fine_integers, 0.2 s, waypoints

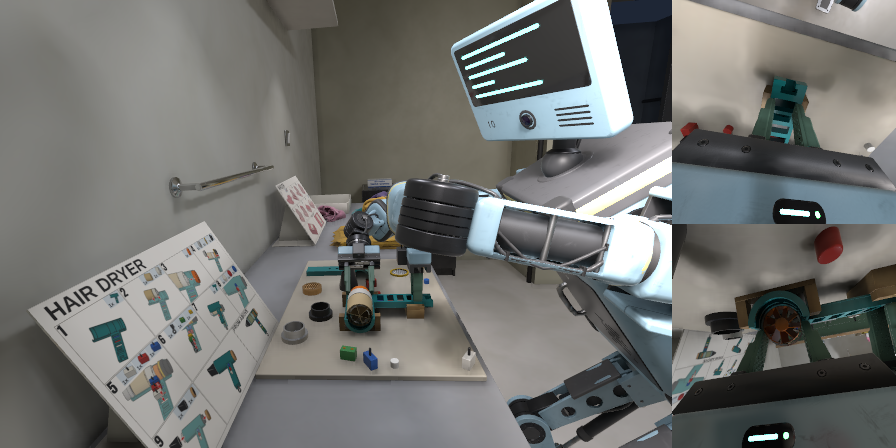R 563 -26 65, -11 82 -56, -99 -14 0, 47. L 425 -23 63, -1 0 -100, -13 99 0, 26. Base. Camera 441 748 424, 21 -95 -23, -98 -21 -5
56285,-2593,6510,-17680,15323,9301,4701,42460,-2268,6282,2069,-31283,6,2567,0,0,0

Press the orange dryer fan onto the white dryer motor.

56280,-2272,6451,-17748,15269,9337,3727,42467,-2267,5590,1992,-31212,-16,2595,-7,-19,-1
